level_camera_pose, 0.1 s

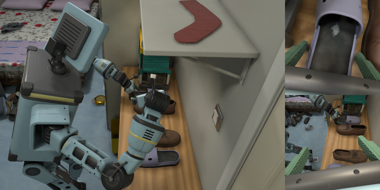R 48 706 831, -17 58 80, 95 -12 28, 110. L 33 1131 1341, 67 74 1, 3 -1 -100, 109. Base. Camera 1152, 3 64 77, 100 -5 0
R512676458483558580595488528110 L508783585567574501503499400109 B500500500

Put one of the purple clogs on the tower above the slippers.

L508783586567574501503499400069
